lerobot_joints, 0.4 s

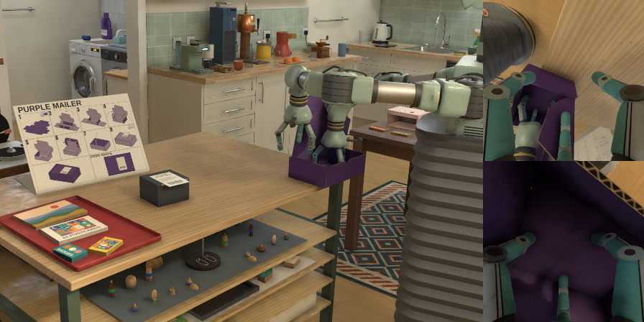R joints 77 23 -93 92 -133 98 149, 501 -78 907, 0 1 -100, 32 95 1, 98, tips 0 -57 147, 49 28 146, -49 28 147. L joints 94 28 -97 82 -109 92 63, 576 119 1037, 3 -15 -99, 79 61 -7, 95, tips 0 57 147, 49 -28 147, -47 -22 147. Torso joints 446. Base. Camera -52 1967 1587, 39 -87 -30, -91 -42 3
{"right_j1.pos": 76.5, "right_j2.pos": 22.9, "right_j3.pos": -93.1, "right_j4.pos": 92.4, "right_j5.pos": -132.9, "right_j6.pos": 97.9, "right_j7.pos": 149.5, "right_grip.pos": 69, "right_thumb_x.pos": 0.0, "right_thumb_y.pos": -57.3, "right_thumb_z.pos": 146.7, "right_index_x.pos": 49.5, "right_index_y.pos": 28.2, "right_index_z.pos": 146.4, "right_middle_x.pos": -49.1, "right_middle_y.pos": 28.0, "right_middle_z.pos": 146.5, "left_j1.pos": 94.3, "left_j2.pos": 27.7, "left_j3.pos": -97.3, "left_j4.pos": 81.8, "left_j5.pos": -109.3, "left_j6.pos": 92.1, "left_j7.pos": 63.4, "left_grip.pos": 67, "left_thumb_x.pos": 0.0, "left_thumb_y.pos": 57.3, "left_thumb_z.pos": 146.7, "left_index_x.pos": 49.4, "left_index_y.pos": -28.4, "left_index_z.pos": 146.7, "left_middle_x.pos": -47.3, "left_middle_y.pos": -22.1, "left_middle_z.pos": 147.1, "t1.pos": 446.1, "forward.pos": 0.0, "left.pos": 0.0, "turn_left.pos": 0.0}

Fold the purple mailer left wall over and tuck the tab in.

{"right_j1.pos": 75.3, "right_j2.pos": 22.4, "right_j3.pos": -93.9, "right_j4.pos": 91.1, "right_j5.pos": -133.6, "right_j6.pos": 97.1, "right_j7.pos": 149.5, "right_grip.pos": 73, "right_thumb_x.pos": 0.0, "right_thumb_y.pos": -54.7, "right_thumb_z.pos": 146.9, "right_index_x.pos": 52.3, "right_index_y.pos": 30.4, "right_index_z.pos": 147.4, "right_middle_x.pos": -56.2, "right_middle_y.pos": 30.9, "right_middle_z.pos": 146.5, "left_j1.pos": 88.9, "left_j2.pos": 23.7, "left_j3.pos": -91.0, "left_j4.pos": 87.3, "left_j5.pos": -115.6, "left_j6.pos": 85.2, "left_j7.pos": 94.7, "left_grip.pos": 71, "left_thumb_x.pos": 0.0, "left_thumb_y.pos": 57.2, "left_thumb_z.pos": 146.7, "left_index_x.pos": 49.4, "left_index_y.pos": -28.3, "left_index_z.pos": 146.8, "left_middle_x.pos": -50.8, "left_middle_y.pos": -33.3, "left_middle_z.pos": 146.1, "t1.pos": 445.5, "forward.pos": -0.1, "left.pos": -0.1, "turn_left.pos": 0.0}
